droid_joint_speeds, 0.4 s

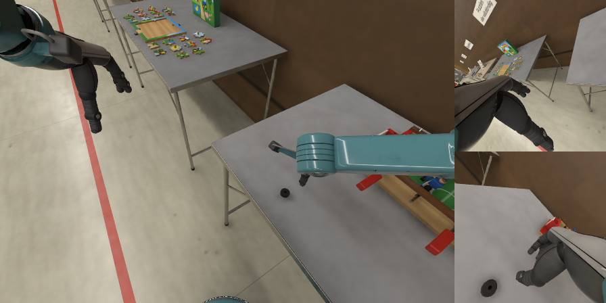R joints 89 35 -105 114 44 -98 129, 484 -198 73, 0 0 -100, 70 -71 0, 28, tips 15 17 124, 15 77 125, 7 44 75. L joints 86 59 -49 131 71 -103 61, 448 244 319, -3 0 -100, -100 0 3, 96, tips 15 12 123, 21 -106 124, 4 -106 125. Torso joints 267. Base. Camera 161 6 556, 63 5 -77, 8 -100 0

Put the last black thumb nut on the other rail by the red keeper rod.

[-0.06, -0.11, -0.13, 0.19, -0.34, 0.25, -0.36, 0.71, 0.000, 0.000, 0.000, 0.000, 0.000, 0.000, 0.000, 0.000, 0.000, 0.00, 0.00, 0.00, 0.00, 0.00, 0.00, 0.00, 0.00, 0.000, 0.000, 0.000, 0.000, 0.000, 0.000, 0.000, 0.000, 0.000, -0.002, 0.000, 0.000, 0.000]
